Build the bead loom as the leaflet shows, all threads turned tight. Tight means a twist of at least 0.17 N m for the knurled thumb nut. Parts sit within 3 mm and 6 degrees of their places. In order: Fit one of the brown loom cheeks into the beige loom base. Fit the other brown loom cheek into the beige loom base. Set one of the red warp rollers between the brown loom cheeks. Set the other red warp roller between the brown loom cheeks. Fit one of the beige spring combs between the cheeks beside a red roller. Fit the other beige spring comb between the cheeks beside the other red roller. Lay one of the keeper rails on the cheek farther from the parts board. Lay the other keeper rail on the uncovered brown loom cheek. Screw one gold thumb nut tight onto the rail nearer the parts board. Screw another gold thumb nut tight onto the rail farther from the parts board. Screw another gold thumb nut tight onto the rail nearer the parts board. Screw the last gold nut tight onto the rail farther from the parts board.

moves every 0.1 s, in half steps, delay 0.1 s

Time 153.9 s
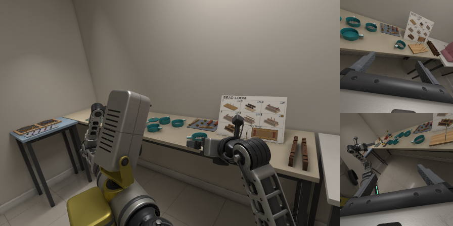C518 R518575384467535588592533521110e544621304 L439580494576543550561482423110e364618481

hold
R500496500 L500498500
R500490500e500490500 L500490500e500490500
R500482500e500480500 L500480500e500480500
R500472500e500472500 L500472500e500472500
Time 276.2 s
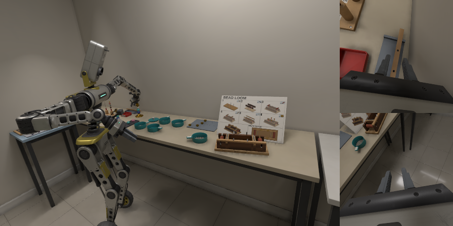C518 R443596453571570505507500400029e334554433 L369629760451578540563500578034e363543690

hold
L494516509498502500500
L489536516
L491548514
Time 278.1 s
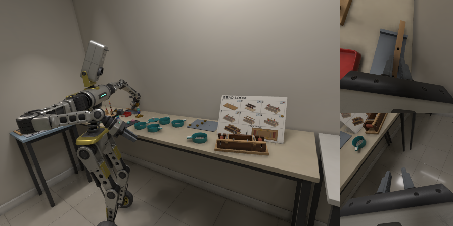C518 R443596453571570505507500400029e334554433 L368640762452578540565500576017e367551691

L542418433
L549416422
L551416421e468448487
L551418421e472462488
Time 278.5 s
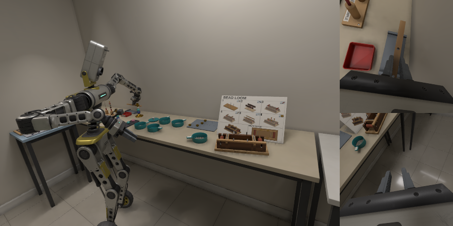C518 R443596453571570505507500400029e334554433 L376621749452578541565500576017e359535689

L549418422
L548420424500502502500
L547426428500508502500
L543436439500520500500
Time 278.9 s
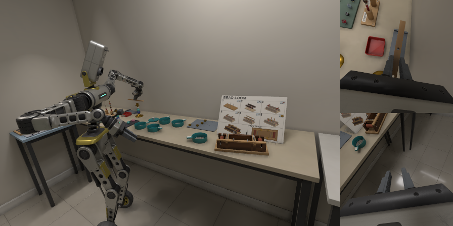C518 R443596453571570505507500400029e334554433 L387603733453578541566500576017e354527686

L539444451500534500500
L535452458502546502500
L532458464502552502500
L531462468502556500500
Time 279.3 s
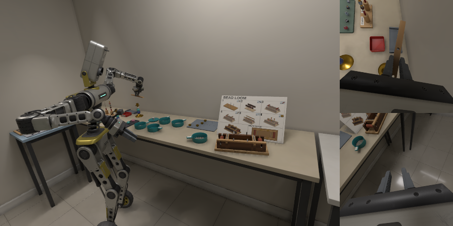C518 R443596453571570505507500400029e334554433 L396591721463577552582500558017e350521683

L533462468502556500500
L533462466502556500500
L533462466502558500500
L533460466502558500500
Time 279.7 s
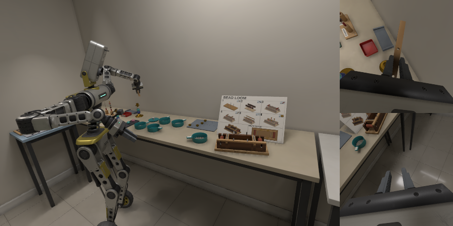C518 R443596453571570505507500400029e334554433 L403582714488576564598500519017e342515678

L534460464502556500500e447512489
L534462462502556498500e443534499
L534462462502558498500e444550503
L533462460502556498500e452558506
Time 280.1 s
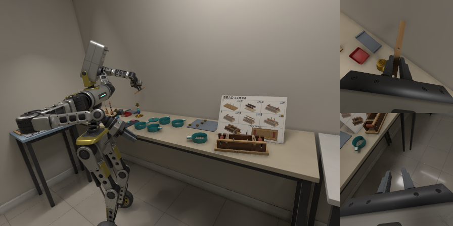C518 R443596453571570505507500400029e334554433 L411572705520574564596499471017e328520675

L533460460502556498500e460556506
L533460458502558498500e467546501
L531462457503558496500e478554506
L531460457503558496500e486552509
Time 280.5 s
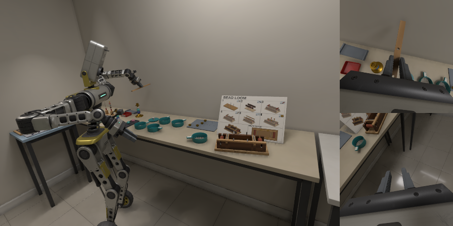C518 R443596453571570505507500400029e334554433 L418564696546573551575499433017e321532676

L531462457502556498500e496536509
L524470464502544498500e501520506
L515478475502532498500e503518507
L509488487502518500500e503508505
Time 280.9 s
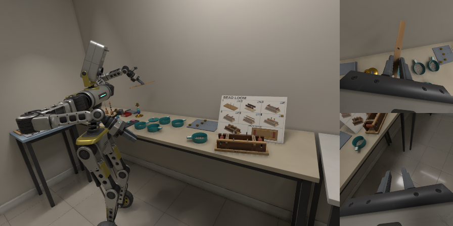C518 R443596453571570505507500400029e334554433 L424556688563571532546499411017e321538678

L503496496500506500500
hold
hold
B500500499
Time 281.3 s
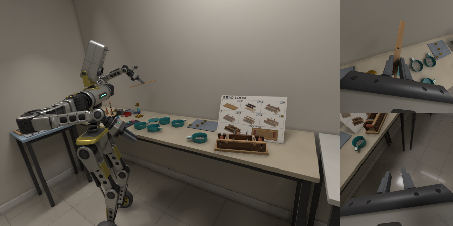C518 R443596453571570505507500400029e334554433 L425555687565571529541500409017e321538678

B500500491
B500500475
R498500498 L502500498 B500500458
B500500445
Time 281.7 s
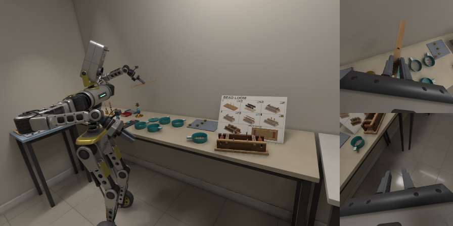C518 R437596448571570501502500400029e325554434 L431556683566571525536499407017e329538679

R498500498 L502500498 B500500437
B500500435
B500500437
B500500444
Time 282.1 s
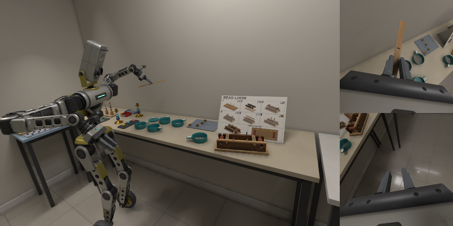C518 R417596433570570490486500401029e306554438 L450556666569571514521500402017e346538680

B500500457
B500500473
R502500502 L498500502 B501500489
R504500503 L497500504 B505500493
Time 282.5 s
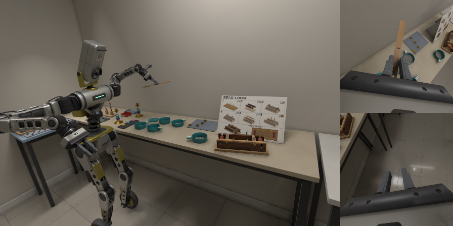C518 R399596424568570481473500404029e290554444 L463556650570571505507500400017e362538678

B514500487
B524499475
R501502496 L505502495 B534499465
B542499456
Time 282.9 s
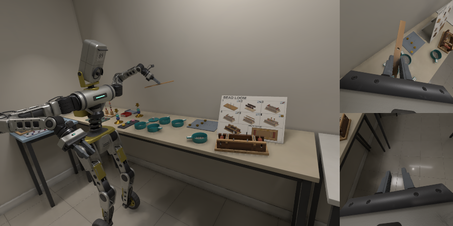C518 R398596418567570476467500406029e290554443 L474556641571571501502499400017e378538672

L503500496 B549498449
B555497442
B561496436
R498502498 B565496432
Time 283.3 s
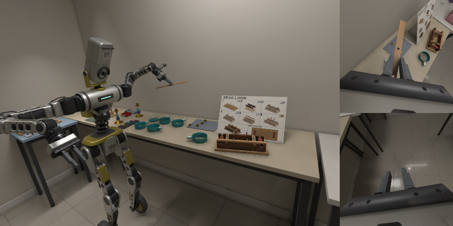C518 R393595400563570466452500412029e290554442 L504556607570571489485499401017e417538652

B567496429
B568495427
B568495427
L498498498 B567495429
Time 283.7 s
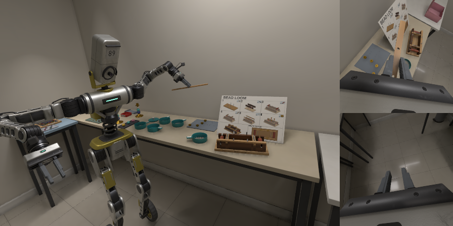C518 R381596377554570453435500424029e290554440 L535556555566571475464500407017e460538617

B565496432
B561496436
B555497442
R500500500 B549498449
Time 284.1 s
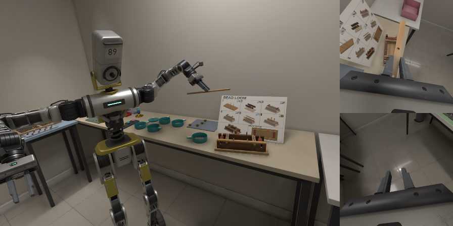C518 R366596358543570444421500439029e290554438 L553556501559571462446500416017e491538579

B542498456
L499500504 B534499464
B524499474
B515500484
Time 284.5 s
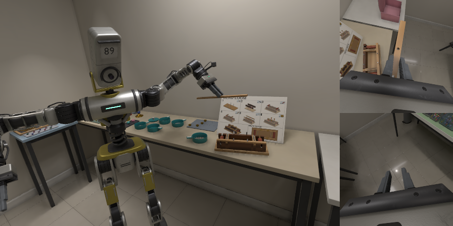C518 R356596348536570439414500449029e290554437 L558556469555571456437500422017e503538558

R502498502 L501498506
B502500502
L499500504 B503500508
B506500514
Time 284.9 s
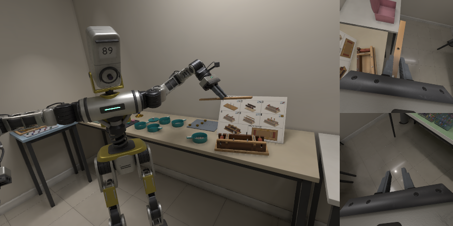C518 R355596346535570438413500451029e290554435 L559555463554571454435499424017e506538553

B509500519
B512500525
R502500498 B514501531
L502500500 B516501536
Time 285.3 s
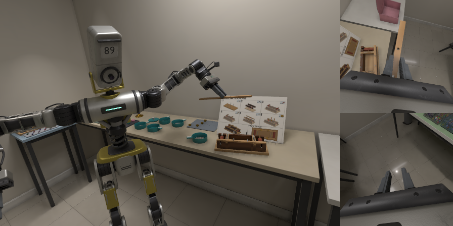C518 R363596340538570440416500446029e294554426 L561556467556571457439500421017e503538554

B518501541
L500500502 B520501546
B522501551
R502500500 B525501555
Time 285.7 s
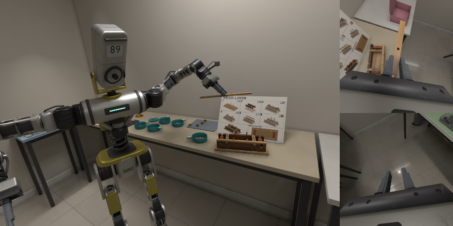C518 R388596326546570446424500435029e309554399 L565555481562571465451500413017e495538560

B527501559
B528501563
B529502567
L500500502 B531502571
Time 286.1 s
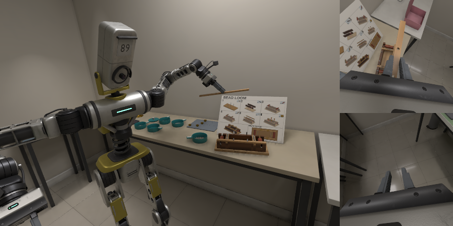C518 R418596315554570454435500424029e326554377 L568556496566571475465500406017e487538562

R502500500 B532503574
B534503577
B535503579
B535502581
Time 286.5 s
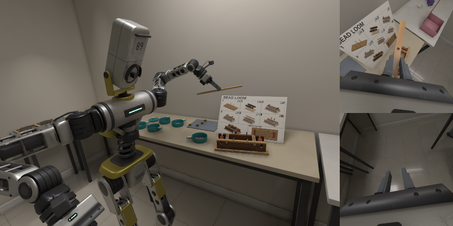C518 R467596308564570469457500410029e368554342 L567556521570571493490499400017e470538565

B536502582
L500500502 B537503584
B537503585
B537503586
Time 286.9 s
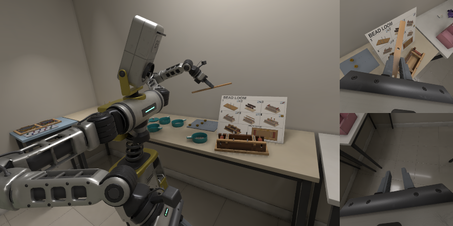C518 R510596312569570484478500403029e400554325 L561555542570571508512500401017e459538563

B538503586
B538503585
B537503585
B537503584
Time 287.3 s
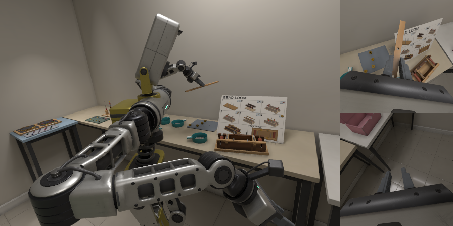C518 R565596332571570505507500400029e462554312 L547556566565571528540500409017e441538557

B536503583
B535503581
B534502579
B534502576
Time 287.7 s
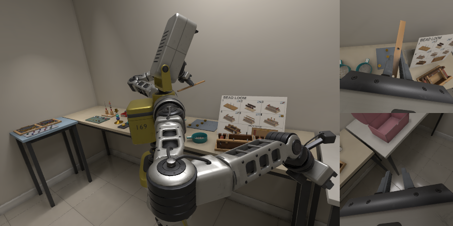C518 R604596361567570522531500405029e509554316 L529556584556571544562500422017e429538548

B533502573
B531502570
B529502567
B527502563
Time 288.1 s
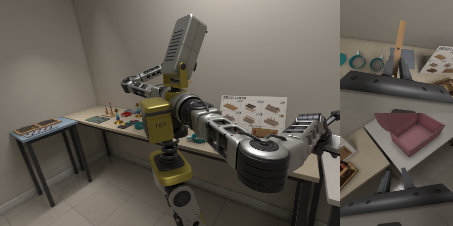C518 R633596394561570536551500414029e549554329 L510556594545571555578500437017e421538538

L500500500 B526501559
B524501555
B522501550
R498498498 L500500500 B520501545
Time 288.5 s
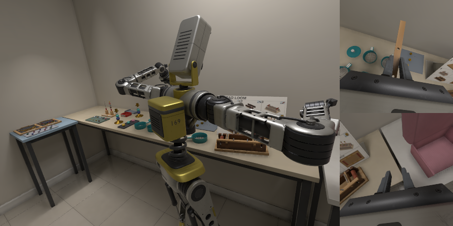C518 R648596421554570545564500423029e572554341 L496556600536571561587500450017e417538531

B518501540
B515500535
B513500530
B511500525
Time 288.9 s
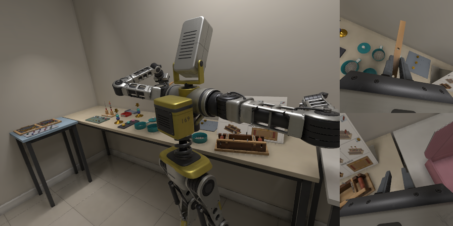C518 R658596446548570552574500433029e594554357 L483556602527571565593500462017e414538523

L502500500 B508500519
B506500513
R499500496 B503500507
hold
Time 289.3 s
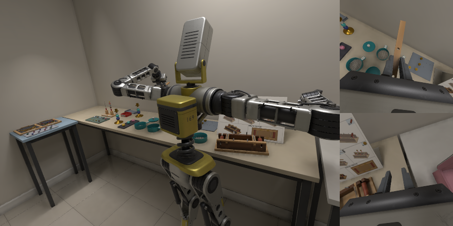C518 R661596455545570555577500437029e600554362 L478556603524571567594500467017e413538521

hold
hold
hold
L526500493500506500500
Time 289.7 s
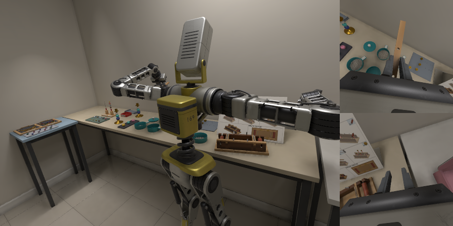C518 R661596455545570555578500437029e600554362 L478556603523571567594500467017e413538521

L554500487500512500500
L586500479500518502500
L610500471498526502500
L621500468498528502500
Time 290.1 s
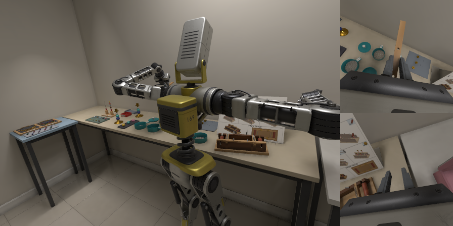C518 R661596455545570555578500437029e600554362 L492556599530571564591500458017e416536532

L621502468498528500500
L613502468500526500500
L605500466500524500500e576548616
L591500466500522500500e591574615
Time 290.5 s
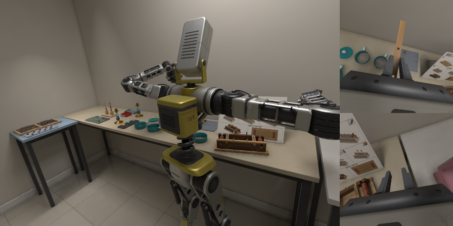C518 R661596455545570555578500437029e600554362 L514556593540572557581500442017e425538549

L575500464498520500500e604586601
L567500463498518500500e610576580
L570500455500518502500e619558567
L584500438500522502500e621534555
